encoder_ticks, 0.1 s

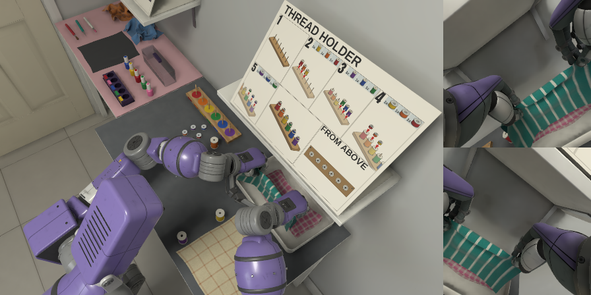R joints 153 44 -76 98 -119 86 -124, 673 -181 188, 30 -3 -95, 95 -9 30, 0, tips 15 42 123, 20 55 125, 4 54 124, -13 52 121. L joints 145 16 -69 85 50 -88 58, 688 -21 167, 30 -3 -95, -95 9 -30, 0, tips 16 -41 123, 21 -55 125, 4 -55 124, -13 -51 122. Torso joints 129. Base. Camera 274 -368 1081, 34 45 -83, 79 -61 0
3789,2550,1185,3163,694,3026,637,0,15,42,123,20,55,125,4,54,124,-13,52,121,3698,2226,1265,3020,2622,1043,2706,0,16,-41,123,21,-55,125,4,-55,124,-13,-51,122,129,0,0,2048

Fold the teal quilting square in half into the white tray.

3778,2566,1185,3156,688,3004,622,0,16,47,120,20,51,123,4,54,123,-13,52,122,3696,2204,1250,2995,2610,1060,2714,0,17,-48,120,21,-50,123,4,-54,124,-13,-51,122,130,0,0,2048
